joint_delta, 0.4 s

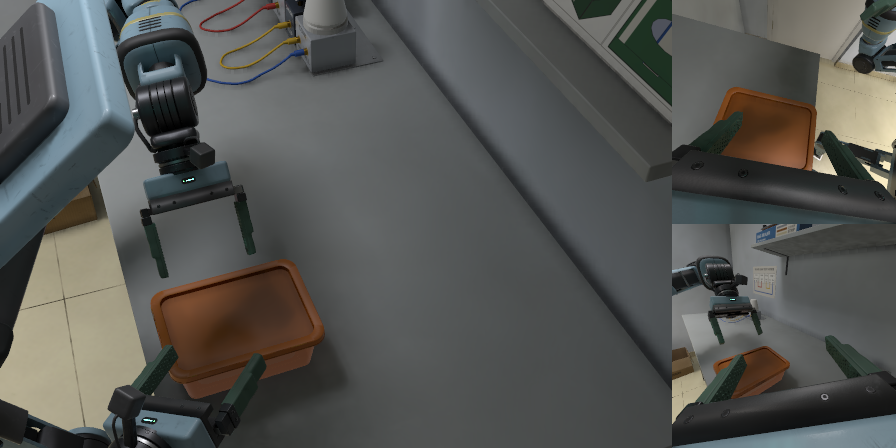R joints 57 29 5 140 -92 70 -28, 425 -138 1065, 40 91 -7, 87 -36 32, 110. L joints 151 57 -102 139 -79 46 12, 392 92 991, 23 -62 -75, -94 -34 0, 110. Torso joints 328. Camera 558 -712 1842, 1 71 -70, 100 -1 0

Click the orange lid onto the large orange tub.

done
